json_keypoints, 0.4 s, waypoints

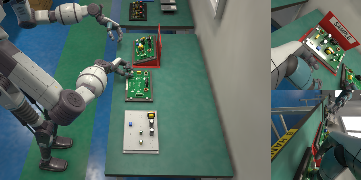R 605 165 40, 82 8 -57, -4 100 7, 22, tips 21 29 153, 22 88 155, 9 54 90. L 492 427 101, 27 -87 -41, -78 -45 44, 30, tips 22 -33 153, 30 -83 154, 6 -83 154. Base. Camera 669 -1013 1122, -2 69 -73, 100 4 1
{"right": {"points": [507.4, 156.3, 108.0, 606.4, 144.7, 38.1, 604.5, 186.1, 40.9], "thumb": [20.9, 29.1, 153.2], "index": [22.3, 87.9, 154.9], "middle": [8.9, 54.3, 90.4]}, "left": {"points": [460.1, 531.2, 150.2, 472.9, 415.5, 112.0, 511.5, 437.7, 90.0], "thumb": [21.5, -33.1, 153.4], "index": [29.7, -83.0, 154.5], "middle": [6.0, -83.4, 154.3]}, "base": [0.0, 0.0, 0.000]}

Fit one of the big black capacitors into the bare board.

{"right": {"points": [508.7, 152.6, 137.5, 607.6, 140.6, 67.6, 606.3, 180.6, 70.3], "thumb": [21.6, 29.7, 153.3], "index": [22.0, 85.9, 155.0], "middle": [8.9, 54.3, 92.5]}, "left": {"points": [460.2, 531.2, 150.3, 472.8, 415.4, 112.2, 511.8, 437.8, 89.9], "thumb": [21.2, -32.5, 153.2], "index": [29.7, -82.6, 154.7], "middle": [6.0, -83.7, 154.0]}, "base": [0.1, -0.1, 0.000]}
